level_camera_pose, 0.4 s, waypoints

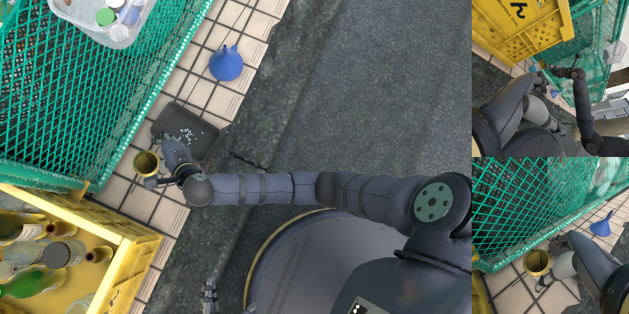R -213 910 168, -57 82 -5, -8 0 100, 96, tips 15 -11 123, 21 102 125, 4 104 125, -13 105 122, -28 103 103. L -11 854 -162, 41 -17 89, 87 -20 -44, 96, tips 15 12 123, 21 -106 124, 4 -106 125, -13 -107 122, -28 -104 102. Camera 1058, 0 98 19, 100 0 0
R447728292443582495492500600096t500500500i500500500m500500500r500500500l500500500 L497713209541483589587480456096t500500500i500500500m500500500r500500500l500500500

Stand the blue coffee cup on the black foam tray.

R438740292443582495492500600086t500506501i500497500m500492500r500493500l500495503 L497714209
